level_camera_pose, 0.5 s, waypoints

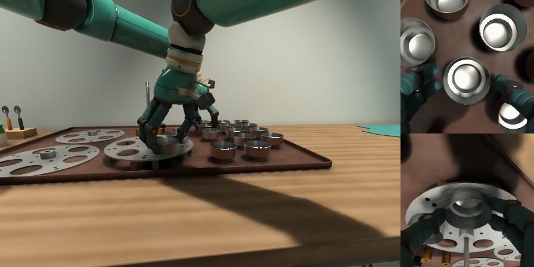R -68 98 364, -26 94 24, -67 0 -75, 48, tips 0 -33 146, 12 32 147, -12 33 146. L 20 108 609, 28 94 22, 62 0 -79, 65, tips 0 41 145, 12 -41 147, -12 -40 147. Base. Head 27 13. Camera 148, 0 22 97, 100 0 0
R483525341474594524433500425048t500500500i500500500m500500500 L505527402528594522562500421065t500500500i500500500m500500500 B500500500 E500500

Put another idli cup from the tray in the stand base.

R483525341474594524433500425060t500492500i500506500m500507500 L505528402528594522562500421034t500483498i500514499m500514499
